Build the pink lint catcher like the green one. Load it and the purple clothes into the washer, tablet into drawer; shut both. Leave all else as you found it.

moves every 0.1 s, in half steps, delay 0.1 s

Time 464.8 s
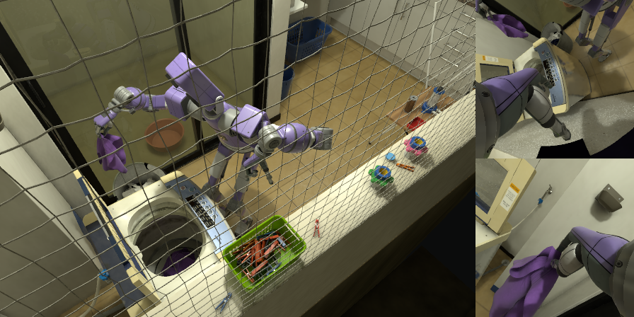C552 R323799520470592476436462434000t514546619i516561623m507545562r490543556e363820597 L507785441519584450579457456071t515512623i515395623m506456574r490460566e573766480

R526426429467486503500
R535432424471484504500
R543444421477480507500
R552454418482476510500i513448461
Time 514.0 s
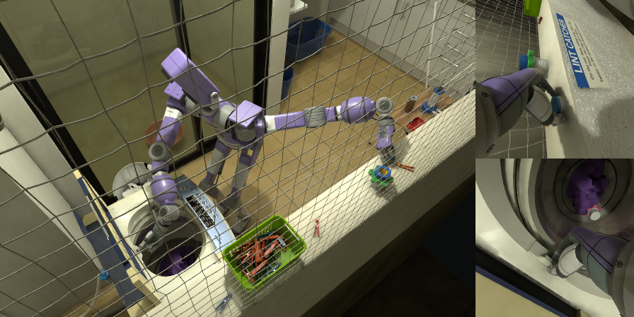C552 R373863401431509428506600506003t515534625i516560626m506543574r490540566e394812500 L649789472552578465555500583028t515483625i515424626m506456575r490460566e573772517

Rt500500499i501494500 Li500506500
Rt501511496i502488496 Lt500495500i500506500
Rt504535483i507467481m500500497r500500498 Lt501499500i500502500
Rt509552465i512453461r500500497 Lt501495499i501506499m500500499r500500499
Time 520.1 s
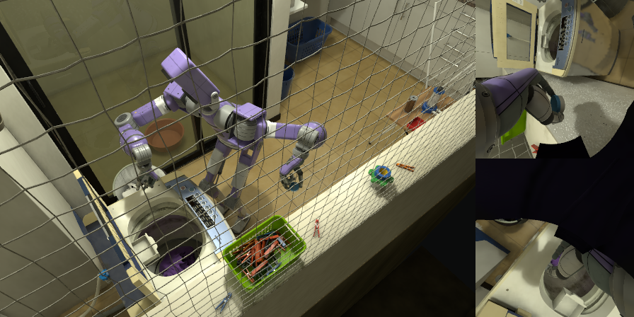C552 R368836471452573451557568545009t515530624i516565625m507543574r490540566e347802540 L540793437528580447596475514021t515479624i515430625m506455563r490457556e572795514

R455474593515508480500e474472583 L396528475505520493500
R458482597512510486500e481484588 L394530475505520493500
R461492602510512489500e486486597 L394530477505520493500
R466500598507512495500e494486598 L400528480505518497500
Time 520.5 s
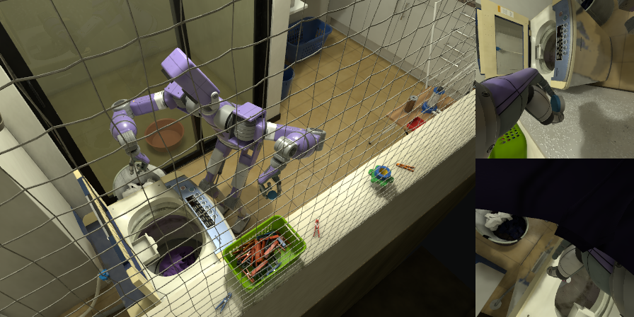C552 R359832491459583461568556548009t515530624i516565625m507543574r490540566e341796558 L518799432525581447595469498021t515479624i515430625m506455563r490457556e572790500

R468506597506512499500e500484601 L400528480504518499500
R472506587504512501500 L400528480504518499500
R478508572504510501500 L396532479504520501500i501509498
R485504546502506500500 L396530481504520503500i502510498
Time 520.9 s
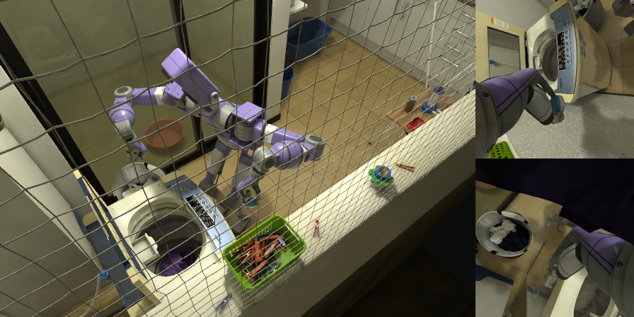C552 R352833510457584467572554543009t515530624i516565625m507543574r490540566e340793579 L497806427520582447593467485021t514479624i515430625m506455563r490457556e568784483

R493502523 L398530481503520505500i502511498
L397530483503520507500
L399530484503518507500
L397532483503520508500
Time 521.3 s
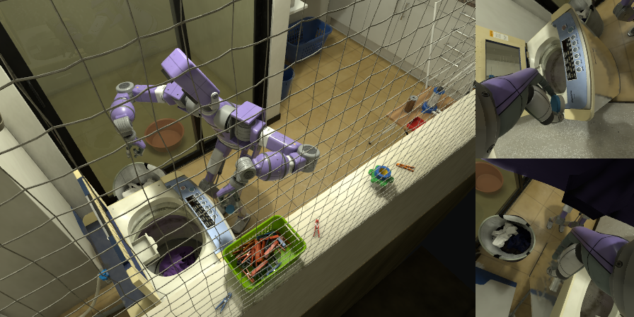C552 R351833515456584469573553542009t515530624i516565625m507543574r490540566e341791586 L474812423510584447591471471021t514479624i516430625m506455563r490457556e558781466

L399530486503520510500
L399530486502520512500
L401530486502518512500e438502451
L397532485502518512500e432500452
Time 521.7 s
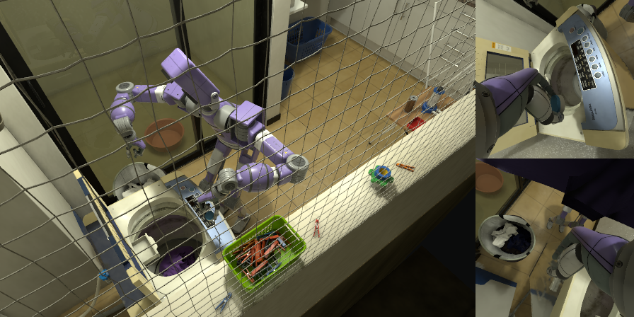C552 R351833515456584469573553542009t515530624i516565625m507543574r490540566e341791585 L452819420497586449588478458021t514479624i516430625m506455563r490457556e545781452

L397532485502518512500
L399532486502520512500
L399530484502520512500
L399530484502518512500
